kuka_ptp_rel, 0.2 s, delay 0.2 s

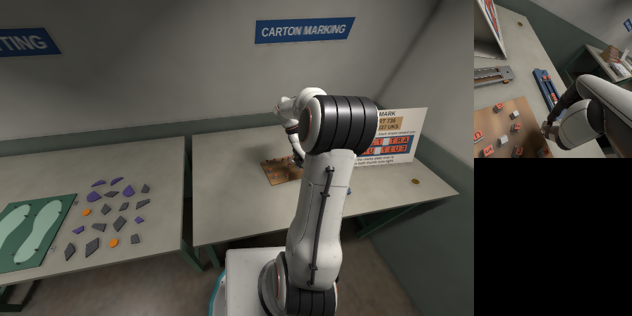R joints 8 26 97 -59 98 106, 535 -183 103, 0 1 -100, -68 -73 0, 0, tips 21 51 176, 23 80 178, 9 64 89, -15 61 79, -31 60 72. Torso joints 463. Base. Camera 21 152 729, 67 -3 -74, -5 -100 0

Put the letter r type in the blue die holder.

PTP_REL {A1 2.36, A2 -5.81, A3 8.05, A4 -1.65, A5 -13.42, A6 -4.70}
GRIP(0.0)
